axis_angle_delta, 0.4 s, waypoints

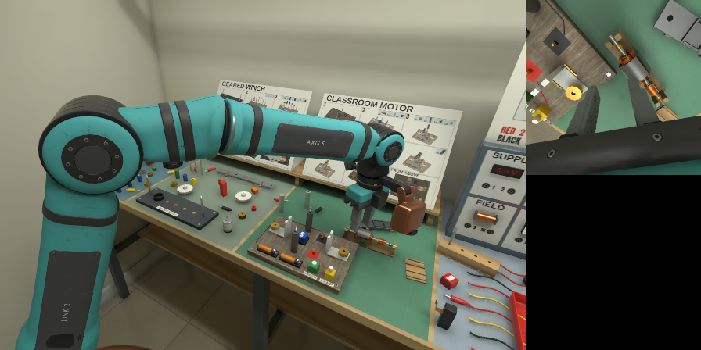R 510 -602 87, -1 0 -100, 73 -69 -1, 36. Camera -124 -495 558, 85 21 -49, 25 -97 1

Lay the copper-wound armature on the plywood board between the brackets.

position: 2.7 -1.8 -0.1; rotation: -0.01 -0.02 1.00 26.4
